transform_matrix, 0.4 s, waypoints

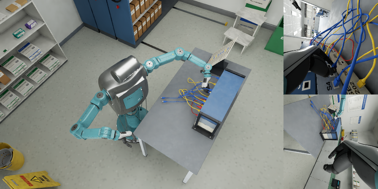R 515 -270 1190, 65 0 -76, 1 100 1, 14, tips 15 26 124, 15 68 126, 6 44 74. L 484 582 937, 55 11 -83, -25 97 -3, 2, tips 14 -35 124, 16 -58 126, 7 -45 62. Base. Camera 954 -394 2526, -45 27 -85, 62 78 -9
right matrix: -0.758 0.007 0.652 0.515 0.011 1.000 0.002 -0.270 -0.652 0.009 -0.758 1.190; gripper: 0.014; thumb: 0.015 0.026 0.124; index: 0.015 0.068 0.126; middle: 0.006 0.044 0.074
left matrix: -0.800 -0.246 0.548 0.484 -0.221 0.969 0.112 0.582 -0.558 -0.031 -0.829 0.937; gripper: 0.002; thumb: 0.014 -0.035 0.124; index: 0.016 -0.058 0.126; middle: 0.007 -0.045 0.062
base: 0.000 0.000 0.000

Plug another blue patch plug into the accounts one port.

right thumb: 0.016 0.027 0.124; index: 0.015 0.067 0.125
left matrix: -0.800 -0.246 0.547 0.484 -0.221 0.969 0.114 0.582 -0.558 -0.030 -0.830 0.936; gripper: 0.000; thumb: 0.016 -0.049 0.120; index: 0.019 -0.042 0.120
